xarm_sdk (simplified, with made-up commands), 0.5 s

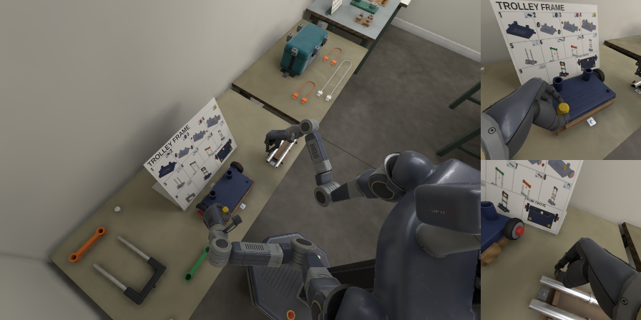R 502 -299 68, -2 36 -93, 100 -1 -3, 0, tips 14 38 123, 18 49 125, 7 44 68, -10 41 61, -22 40 55. L 484 82 98, -10 -62 -78, -99 15 0, 13, tips 15 -28 124, 15 -66 125, 7 -45 63, -10 -43 56, -22 -42 51. Base. Camera 345 329 1016, 21 -45 -87, -81 -57 10
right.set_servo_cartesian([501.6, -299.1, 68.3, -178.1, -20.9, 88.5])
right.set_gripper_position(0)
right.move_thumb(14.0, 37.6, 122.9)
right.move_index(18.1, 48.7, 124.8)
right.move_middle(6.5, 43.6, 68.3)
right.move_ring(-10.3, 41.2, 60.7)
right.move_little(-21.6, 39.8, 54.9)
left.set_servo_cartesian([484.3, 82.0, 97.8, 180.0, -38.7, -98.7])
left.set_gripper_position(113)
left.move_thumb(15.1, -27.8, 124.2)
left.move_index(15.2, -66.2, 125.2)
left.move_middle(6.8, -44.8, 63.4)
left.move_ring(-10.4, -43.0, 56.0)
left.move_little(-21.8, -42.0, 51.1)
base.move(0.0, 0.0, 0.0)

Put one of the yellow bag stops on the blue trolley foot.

right.set_servo_cartesian([501.6, -299.0, 68.2, -178.1, -20.9, 88.5])
right.move_thumb(14.4, 40.9, 121.8)
right.move_index(18.3, 50.9, 124.4)
right.move_middle(6.5, 43.6, 68.4)
right.move_ring(-10.5, 41.4, 60.6)
right.move_little(-20.6, 39.8, 55.5)
left.set_servo_cartesian([484.9, 82.6, 80.9, 181.0, -38.2, -99.3])
left.set_gripper_position(0)
left.move_thumb(15.5, -34.6, 122.8)
left.move_index(16.1, -59.5, 123.8)
left.move_middle(6.8, -44.4, 63.0)
left.move_ring(-10.6, -43.3, 55.8)
left.move_little(-21.4, -41.8, 51.4)
base.move(0.0, 0.1, 0.0)
